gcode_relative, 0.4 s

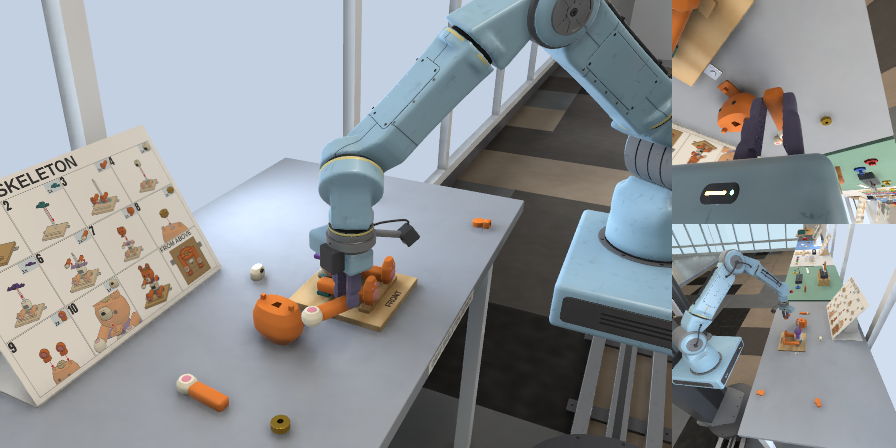R 437 423 104, 0 0 -100, -89 45 0, 20. Camera 103 1110 599, 41 -80 -44, -89 -46 0

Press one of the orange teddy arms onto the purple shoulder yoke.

G91 G1 X35.8 Y-41.4 Z29.0 A0.1 B-0.1 C39.6 S9.9
